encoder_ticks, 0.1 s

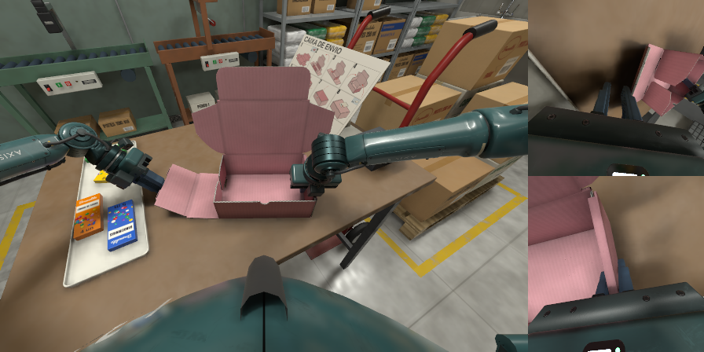R joints 97 34 -115 112 -118 65 -93, 478 -118 21, 40 1 -92, 1 -100 0, 9. L joints 79 66 -94 89 -55 64 -170, 469 275 31, 1 -62 -78, 1 -78 62, 20. Torso joints 321. Base. Head 0 46. Camera 109 0 450, 70 0 -72, 0 -100 0
3154,2437,742,3327,711,2786,986,9,2950,2794,976,3056,1423,2774,117,20,321,0,0,2048,2048,2569

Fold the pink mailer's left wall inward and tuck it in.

3139,2436,728,3337,660,2781,1019,0,2955,2788,983,3069,1426,2769,137,42,320,0,0,2048,2048,2569
